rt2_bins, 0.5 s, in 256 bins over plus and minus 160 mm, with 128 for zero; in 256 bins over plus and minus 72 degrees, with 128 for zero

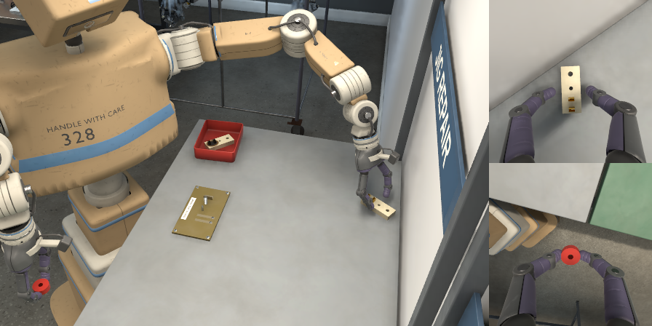R 357 -269 932, 0 -1 -100, 76 -65 0, 23, tips 0 -20 145, 0 20 146. L 545 510 853, 42 3 -91, 7 -100 0, 47, tips 0 32 146, 0 -32 146. Base. Camera 1036 -298 1699, -61 47 -64, 61 79 0

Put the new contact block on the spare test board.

0 128 128 128 128 128 128 239 128 128 128 128 128 128 129 128 116 128 128 128 212 128 122 128 128 134 128 128 128 128
